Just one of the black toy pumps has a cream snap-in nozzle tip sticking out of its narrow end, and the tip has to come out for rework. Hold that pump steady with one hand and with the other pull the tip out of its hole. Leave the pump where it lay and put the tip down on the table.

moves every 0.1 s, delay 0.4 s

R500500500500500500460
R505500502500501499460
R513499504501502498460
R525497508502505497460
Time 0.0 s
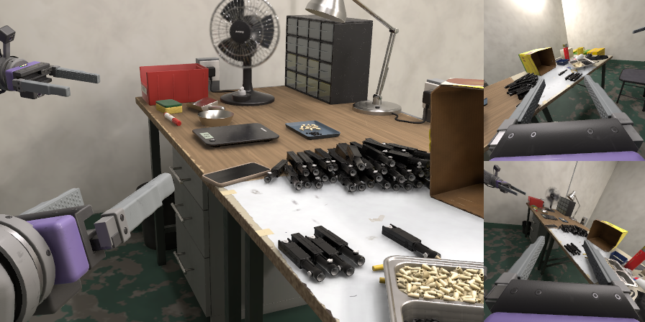C519 R473542364524507597595476479080e385494361 L424544500593507464464510407080e327487445

R538495512503508495460
R547493516504510494466
R551493518504511494500
R553493519504511494500
R553493520505512495500
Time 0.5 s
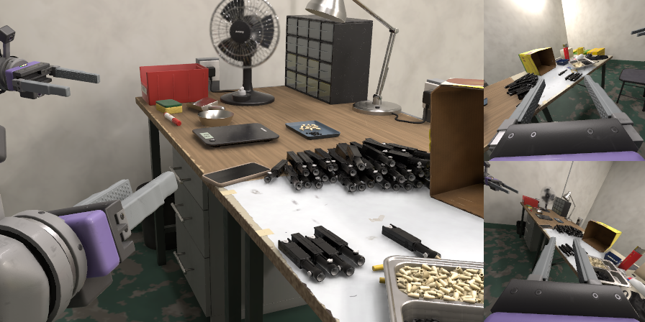C519 R480541367529504596593473473027e387495361 L424544500593507464464510407080e327487445

R553494521505513496500
R552495521505513497500
R552497522505513498500
R551498523506514499500
R550500525506515500500
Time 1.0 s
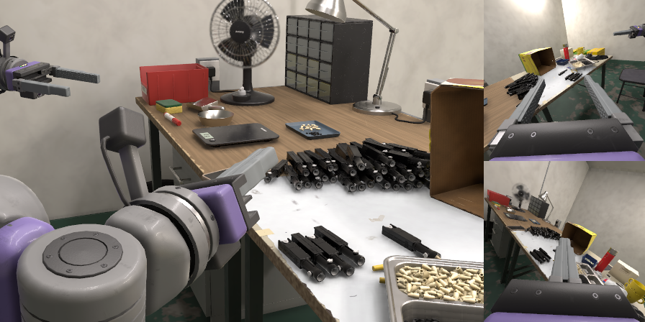C519 R508538377547493588582467453000e394498361 L424544500593507464464510407080e327487445

R549503527505515501500
R547507529504514503500
R544511530504514505500
R541515532504514507500
R537518534504514508500
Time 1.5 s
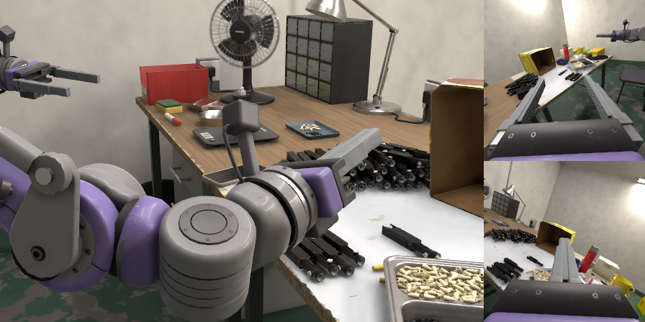C519 R536537389567484573567471432000e402504365 L424544500593507464464510407080e327487445

R532522536503514509500
R527526538502513511500
R522530540502511512500
R516532541501510513500
R510534541500509513500
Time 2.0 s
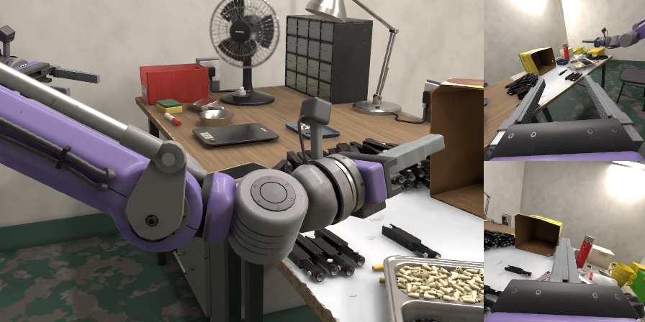C519 R558544406584487553551483415000e410511373 L424544500593507464464510407080e327487445

R504535542499508514500
R500529534499506512500
R498518521499504508500
R498512513499502505500
R498510512499501504500
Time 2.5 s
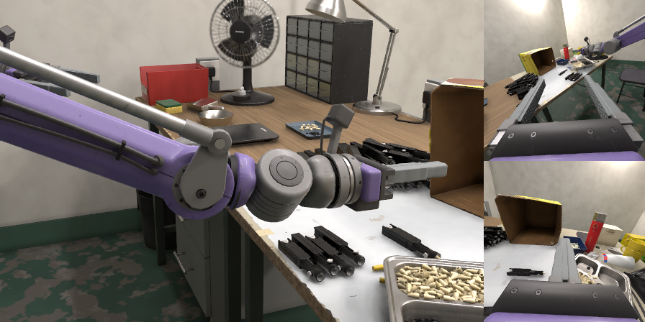C519 R568561428593507536536495407000e415518384 L424544500593507464464510407080e327487445

R498510512500501504500
R497510513500501504500
R497510513499501504500
R494517520498501507500
R488527531498502512500
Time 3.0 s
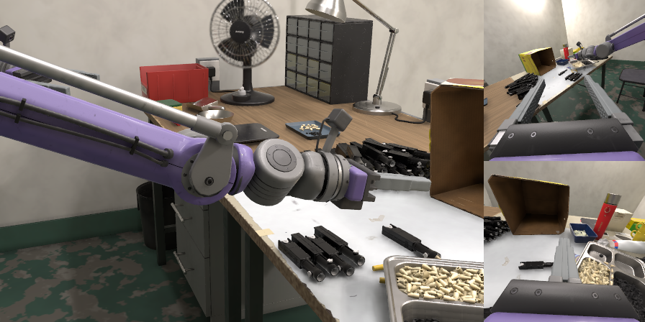C519 R567570439593519530531497405000e416521390 L424544500593507464464510407080e327487445

R484532537497502514500
R482531537497502513500
R484525530497502510500
R488518521498501507500
R493510511499500505500
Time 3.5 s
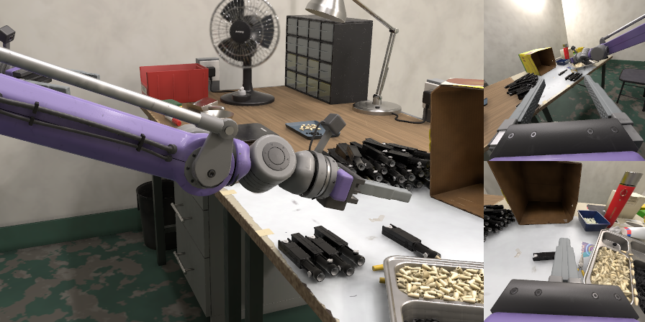C519 R563581451590533527528500404000e417524395 L424544500593507464464510407080e327487445

hold
hold
R500500500
hold
R502501501
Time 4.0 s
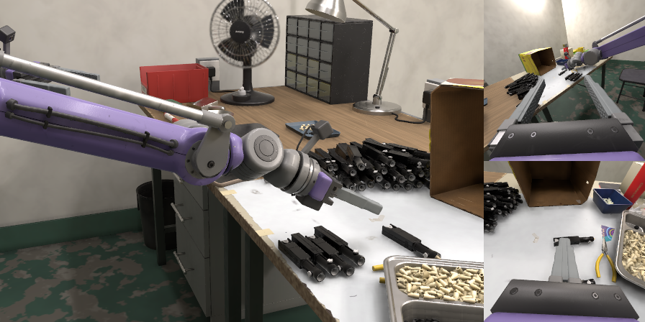C519 R557591462585547523527500404000e416528402 L424544500593507464464510407080e327487445

R507503504
R514507508500500499500
R523511514501500498500
R528514518501500498500
R526515516500500498500
R519515511500500498500
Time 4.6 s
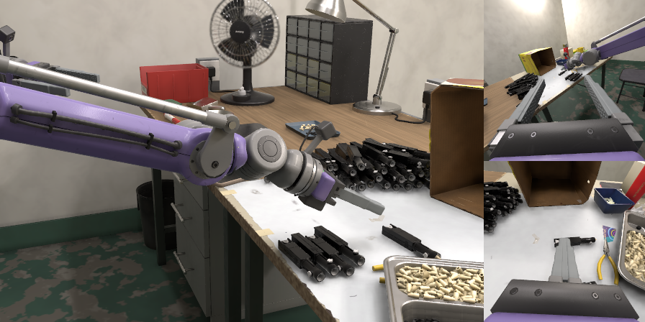C519 R559592464585547524527500404000e417530402 L424544500593507464464510407080e327487445

R508514506
R500511502
R492506499
R486503497
R482502496
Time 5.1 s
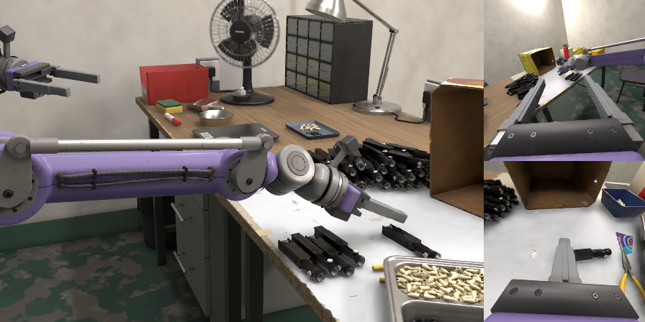C519 R571599471586544524527500404000e425556408 L424544500593507464464510407080e327487445

R480502496
R480502496
R480502496
R483501496
R486500496
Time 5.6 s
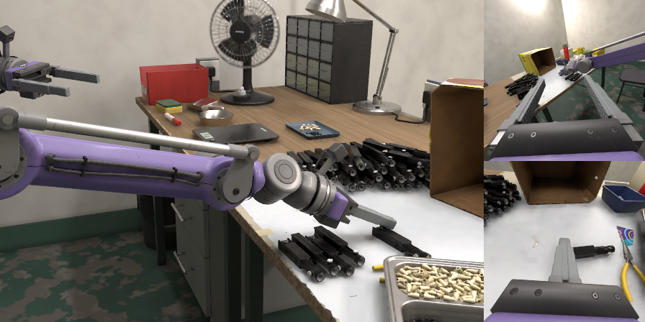C519 R565601470587543524527500404000e423547407 L424544500593507464464510407080e327487445

R493493498
R498486499501501501540
R500484497502505502540
R499484494503509502540
R497487492503514503540
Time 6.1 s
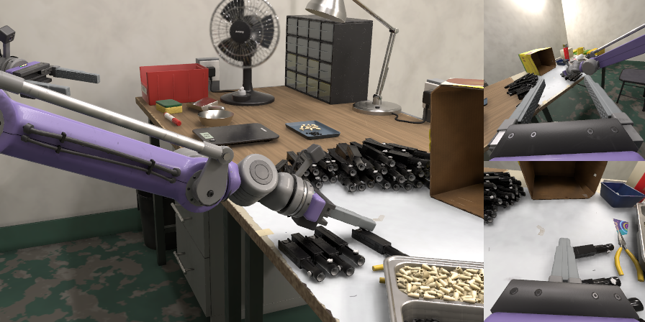C519 R556601468587544524527500404000e419535406 L424544500593507464464510407080e327487445

R495489490504517504527
R494491489505518504500
R494491489505518503500
R494491489505517503500
R494492489505517504500
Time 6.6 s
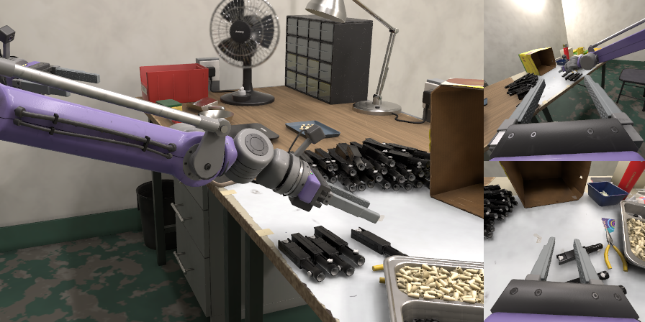C519 R555593465588547512511505401045e416531406 L424544500593507464464510407080e327487445

R494492489505518504500
R494492490505517504500
R495494492504514503500
R496496494503510502500
R498498497
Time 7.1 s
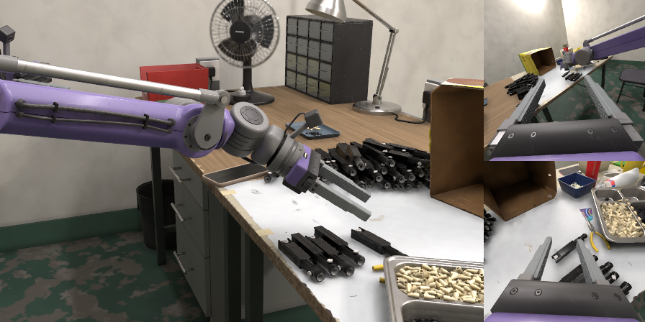C519 R551588459584553488477515404050e415532409 L424544500593507464464510407080e327487445

hold
hold
R505507498501501500503
R510515496502502500500
R514524493503503500500
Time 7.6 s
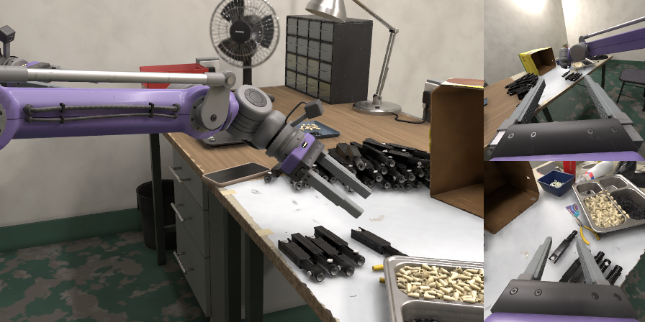C519 R549586456579557476459519411050e416536412 L424544500593507464464510407080e327487445

R516529492503504500500
R513527494502503500500
R508522497
R504516498
R502510499
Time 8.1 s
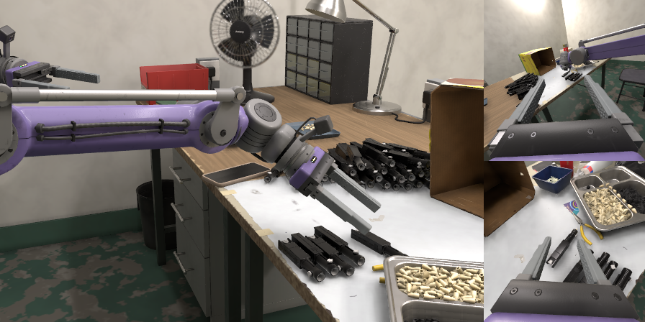C519 R554594454578558475456522413053e418542412 L424544500593507464464510407080e327487445

R501505500
hold
R500500500
R500500500500501500471
hold
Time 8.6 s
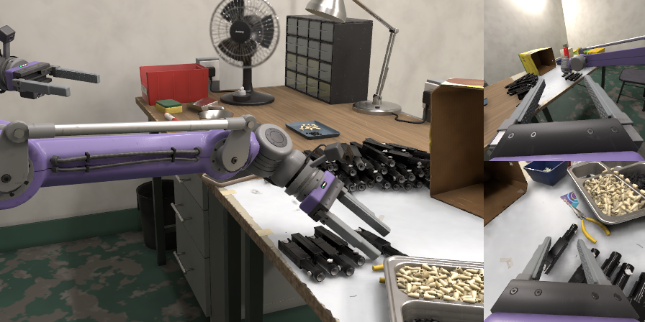C519 R557603452577558475455523414053e422553413 L424544500593507464464510407080e327487445

hold
hold
hold
R500501500500500500497
hold
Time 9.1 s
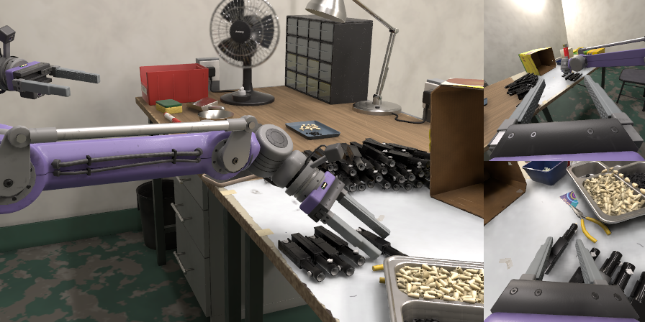C519 R557603452577558474454523414040e422555413 L424544500593507464464510407080e327487445

R501503500
R501504500500499500490
R501504500500499500490
R501504500501500501490
R501504500501500501490
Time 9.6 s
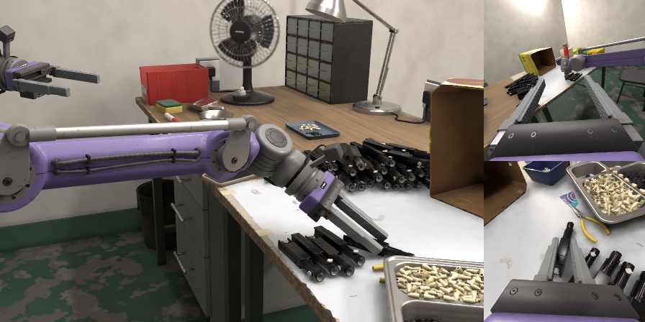C519 R557603452577558474454523414024e422554413 L424544500593507464464510407080e327487445

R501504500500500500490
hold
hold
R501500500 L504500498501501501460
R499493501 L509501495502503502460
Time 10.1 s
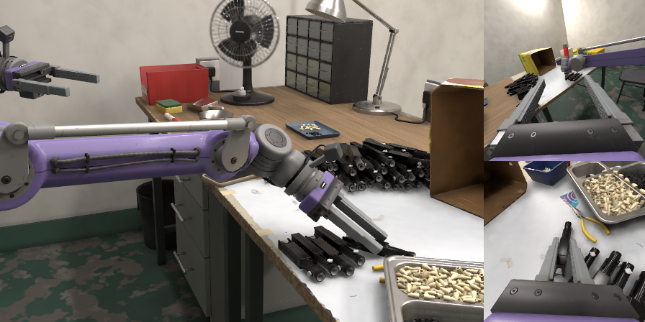C519 R557603452577558474454523414022e422554413 L424544500593507464464510407080e327487445

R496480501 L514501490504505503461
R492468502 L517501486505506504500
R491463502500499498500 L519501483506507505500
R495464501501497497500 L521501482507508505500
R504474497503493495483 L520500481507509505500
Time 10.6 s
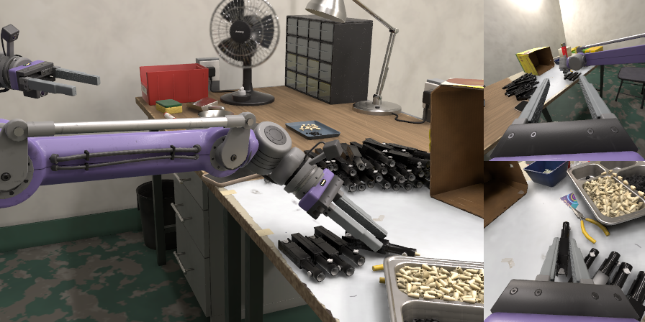C519 R557600453577558474454523414020e422552413 L427545499592510462461511409053e327487446

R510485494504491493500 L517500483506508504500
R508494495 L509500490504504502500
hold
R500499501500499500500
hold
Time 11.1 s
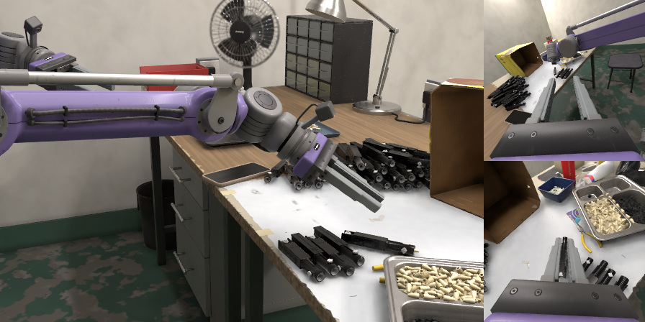C519 R555584452582554481462528412011e417537410 L437545489584523451447517417036e326486448

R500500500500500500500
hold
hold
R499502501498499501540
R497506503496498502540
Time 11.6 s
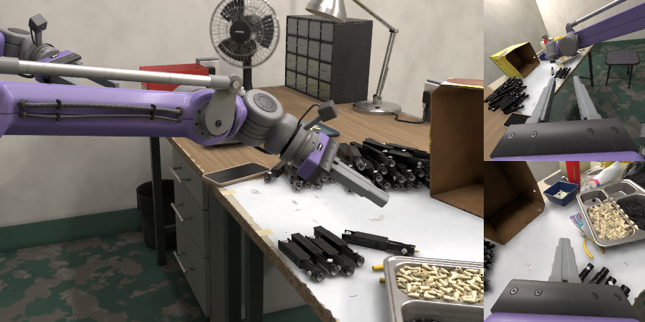C519 R557583451584552485466530411000e417533407 L439545488583525450445519419036e326486448

R495511507493497503540
R493515510490495505529
R492516511488494506500
R492515510488495505500
R494512508491496504500
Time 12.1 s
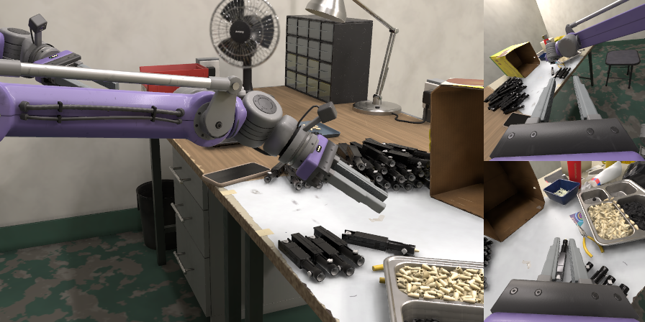C519 R556584452583553485467525409025e417533408 L439545488583525450445519419036e326486448

R496508505495498503500
R498504502498499502500
hold
hold
hold
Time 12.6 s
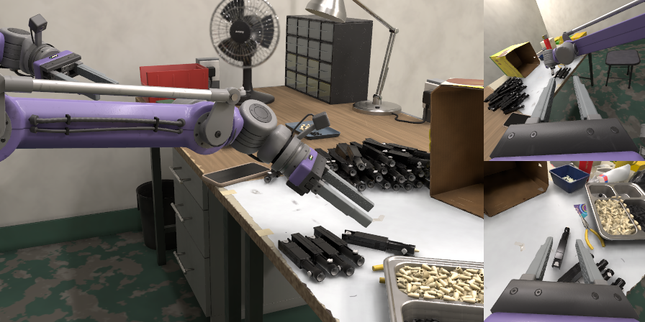C519 R552592458580557481474505404047e417539411 L439545488583525450445519419036e326486448

R504505499500500500494
R507510499499500500500
R511516499
R513520499
R511519499
R507516499499500499500
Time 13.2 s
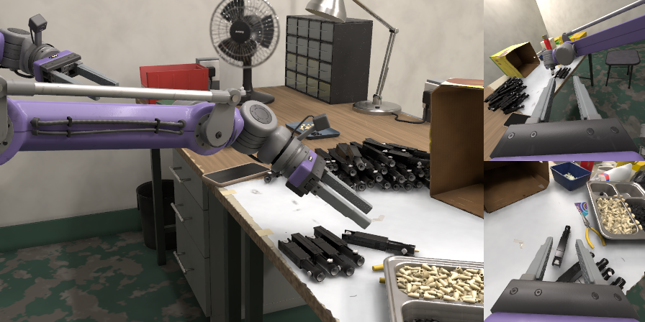C519 R552593458579558481475504403046e418540412 L438545488583525450445519419036e326486448

R503511499
R502507499
R501504499
hold
hold
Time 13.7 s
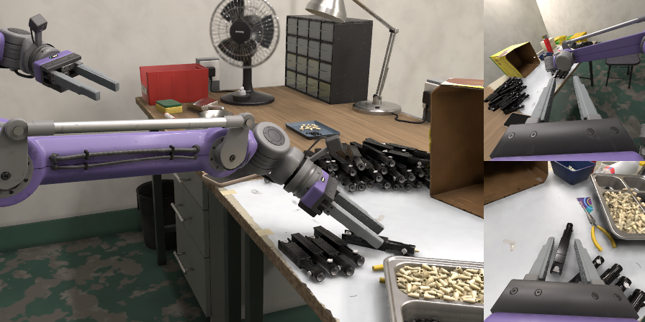C519 R558603457580557480474502403041e421553413 L439545488583525450445519419036e326486448

R500500500500500500460
hold
hold
hold
hold
hold
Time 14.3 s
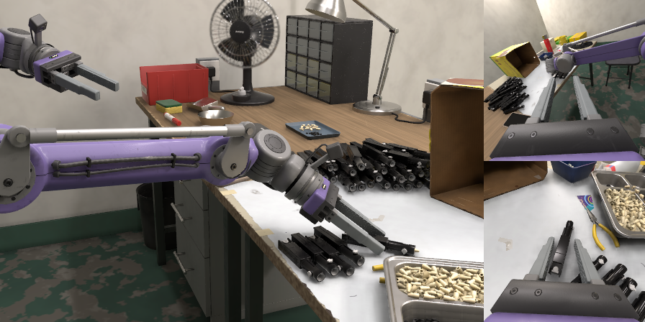C519 R558605457580557480474502403041e422555413 L439545488583525450445519419036e326486448

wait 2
R499495501 L502500498501501500500
R497488501 L504499496502502501500
R493476502 L507498492504504501500
R491467502 L509497489505506501500
R491464502501498499500 L510496488506506501500
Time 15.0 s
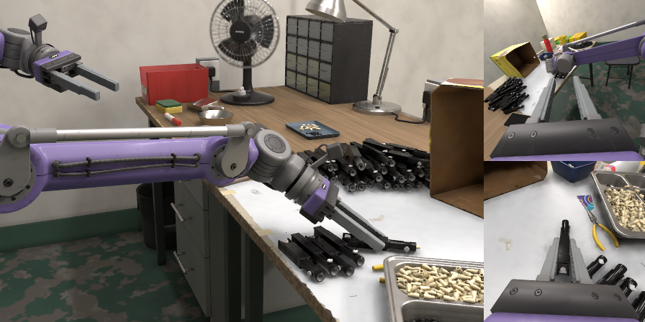C519 R558605457580557480474502403019e422555413 L439545488583525450445519419036e326486448

R495467501503496497500 L510497487506506501500
R502476499505492494500 L510496486506507501500
R507485496506489491500 L509496486506507501500
R507491494507487490500 L509496486507507501500
R503492492507486489500 L508495486506507500500
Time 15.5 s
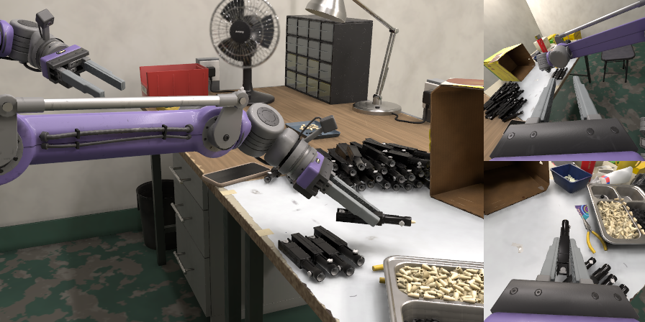C519 R555591458580557481476503403019e419543412 L442544483578530445438524425036e326486449

R497491491507486489500 L507495486506507500500
R491490491507486490500 L507495486506507500500
R484488489506485490500 L507494485506507500500
R477487488506485489500 L506494485506507500500
R470486488506485489500 L505495485506507500500
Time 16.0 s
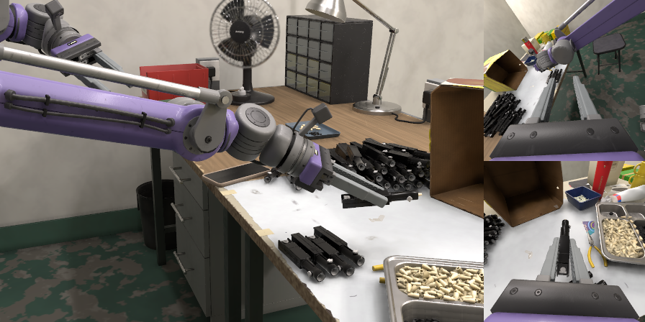C519 R557583455590544504497516401019e414526403 L447541476570538440429531437036e327486451

R464486488505486490500 L505494485506507500500
R458485487505486490500 L504494486506507500500
R453485488505486490500 L503494486506507499500
R449485488505486490500 L503493485506507499500
R448486489504487491500 L503493485506507499500
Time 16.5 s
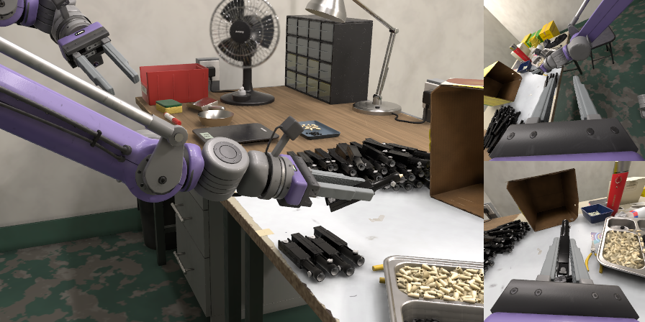C519 R546576450592523533528525407019e407512393 L451539467562545436421538451036e327486453

R447487490503487491500 L503493485506507499500
R447487490503488492500 L502493486505507499500
R446488490503489492500 L501493486505507499500
R446489491503489493500 L500493486506507499500
R446489492503489493500 L500495486505507499500
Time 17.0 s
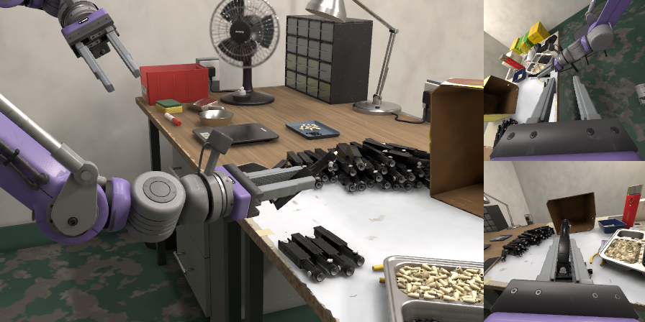C519 R520568443582503557554524420019e397501385 L453535459553552434416543467036e328487454

R446489492502490493500 L499497487504506499500
R446490493502490493500 L497501489503504500500
R446491493502490494500 L494505490502502500500
R445491494502491494500 L493509491
R445492494502491494500 L492511492
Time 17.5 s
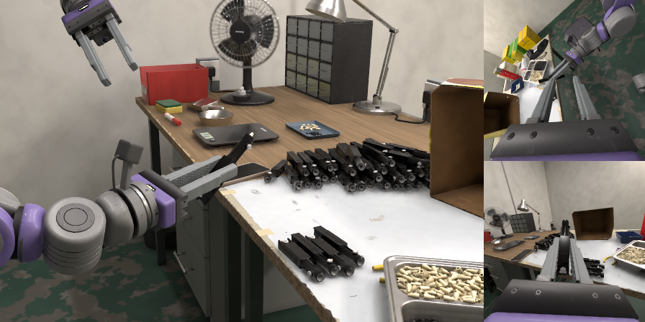C519 R491562437568488572573519434019e387495380 L453531452546558433414548483036e329487455

R448492494502491494500 L492512493
R453493495501492495500 L493511493500501500500
R465495497501494496500 L495508495
R477497498501496498500 L496505497500500500500
R490498499
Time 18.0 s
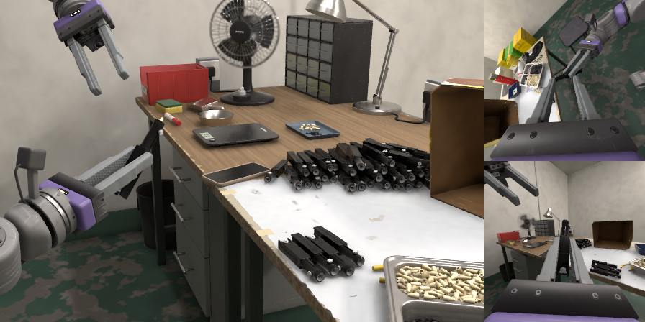C519 R460556434553478582585512448019e377491377 L450535446543560433413548488036e325486454

R497499500 L500501499
hold
hold
hold
L499504496
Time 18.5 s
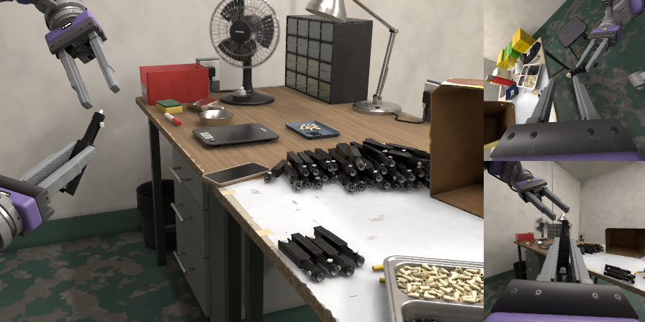C519 R443554432544474586590507457019e372489376 L448539444543560433413549488036e323486454

L499508492
L499510490
L498511490
L497509493
L498506495
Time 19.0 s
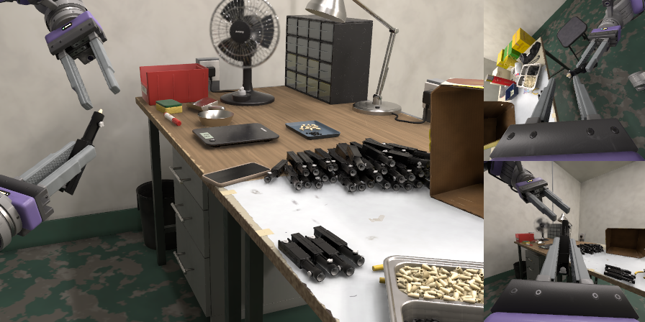C519 R443554432544474586590507457019e372489376 L448539443543560433413549488036e323486454

L499503498
hold
hold
hold
L500500500500500500464
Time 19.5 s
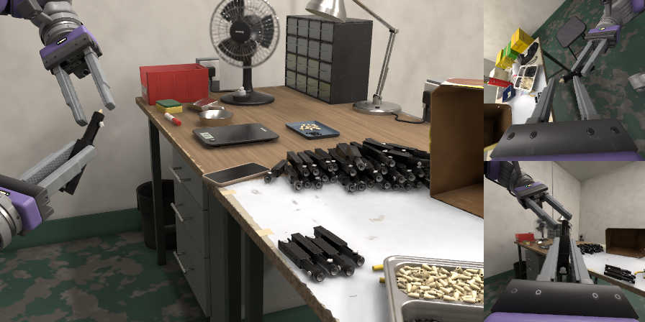C519 R443554432544474586590507457019e372489376 L447544439543560433413549488036e321486454

hold
hold
hold
R502500500500500500500
hold
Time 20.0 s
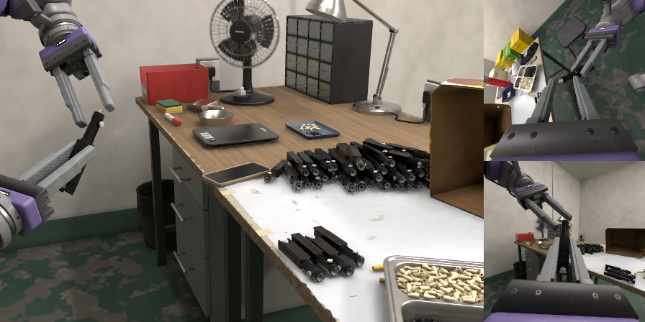C519 R443554432544474586590507457019e372489376 L446544439543560433413549488035e321486454

hold
hold
hold
hold
hold
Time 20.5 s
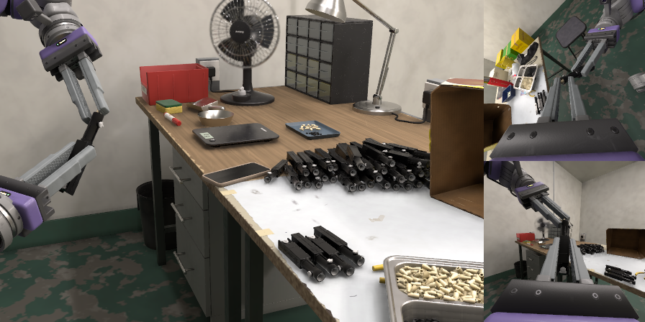C519 R443554432543474587590507458019e372489376 L447544439543560433413549488015e321486454

hold
hold
hold
hold
hold
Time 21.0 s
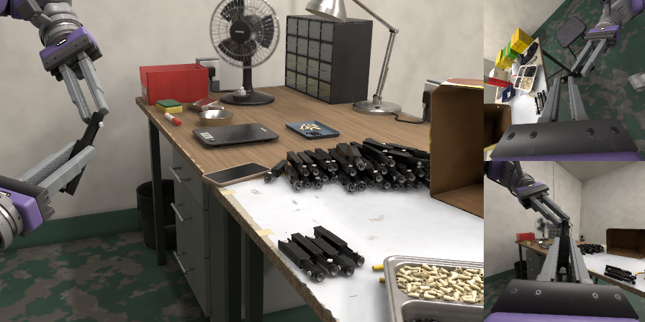C519 R443554432543474587590507458019e372489376 L447544439543560433413549488015e321486454

hold
hold
hold
hold
hold
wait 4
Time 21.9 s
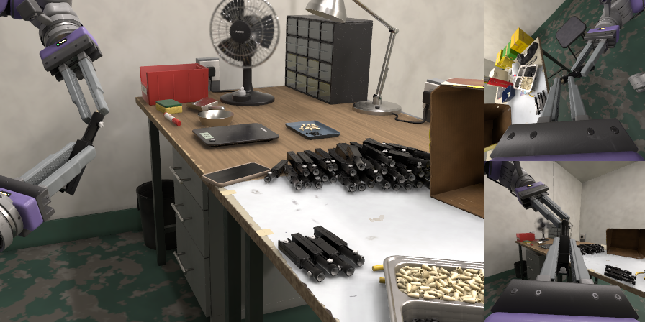C519 R443554432543474587590507458019e372489376 L447544439543560433413549488015e321486454

hold
hold
hold
hold
hold
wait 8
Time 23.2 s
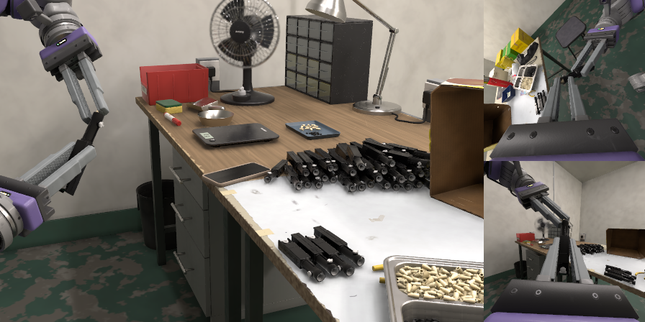C519 R443554432543474587590507458019e372489376 L447544439543560433413549488014e321486454

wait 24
L498500500
L497500500
L496501500
L496501500
L495501500
L495502500
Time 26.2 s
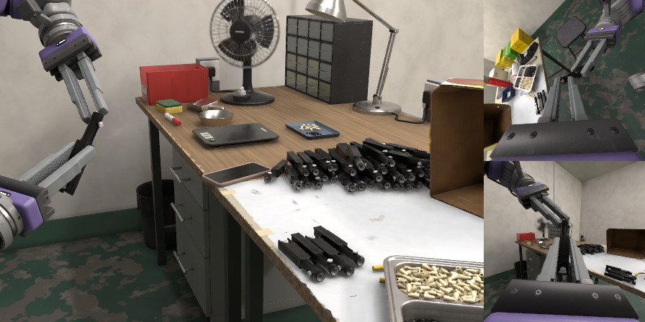C519 R443554432542474587590506458019e372489376 L446544439543560433413549488012e321486454

hold
hold
L497501499
hold
hold
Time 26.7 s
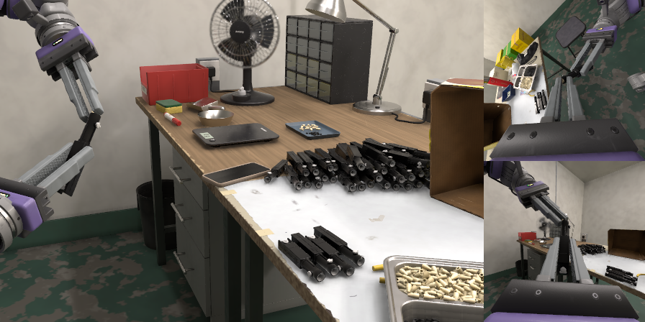C519 R442554432541474588591505459019e373489376 L445544440543560433414549488009e320486453

hold
hold
L498501500
L498500500
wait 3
L498500500
hold
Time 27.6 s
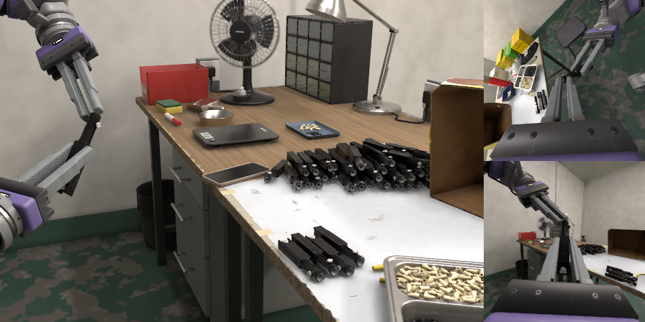C519 R442554432541474587591505459019e373489376 L445544440544560433414549488008e320486453

hold
hold
hold
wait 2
L497502499502504504500
L497501499503507508500
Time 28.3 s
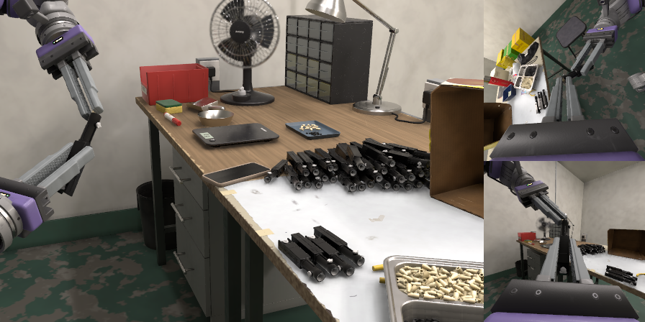C519 R443554432541474587591505459019e373489376 L445544440544560433414549487006e320486453

L497501500503508510500
L496502500503508509500
L496502499502506506500
hold
hold
